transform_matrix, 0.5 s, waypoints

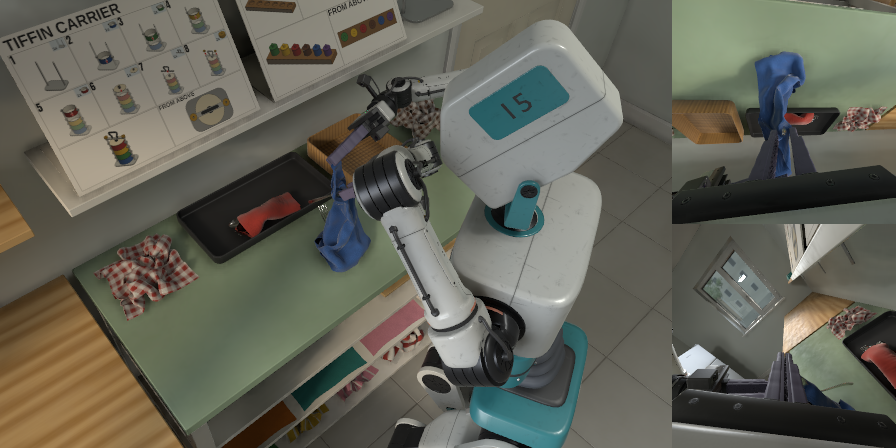R 489 -151 1049, 23 96 -17, 58 -27 -77, 2. L 437 -125 993, 66 -14 -74, 20 98 0, 21. Base. Camera 51 764 1942, 29 -61 -74, -90 -43 0
right matrix: 0.780 0.582 0.227 0.489 -0.076 -0.273 0.959 -0.151 0.621 -0.766 -0.169 1.049; gripper: 0.002
left matrix: -0.727 0.203 0.656 0.437 0.149 0.979 -0.137 -0.125 -0.670 -0.002 -0.742 0.993; gripper: 0.021
base: 0.000 0.000 0.000

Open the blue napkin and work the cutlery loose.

right matrix: 0.782 0.583 0.219 0.489 -0.078 -0.257 0.963 -0.151 0.618 -0.770 -0.156 1.049; gripper: 0.000
left matrix: -0.724 0.205 0.659 0.451 0.153 0.979 -0.137 -0.127 -0.673 0.002 -0.740 0.976
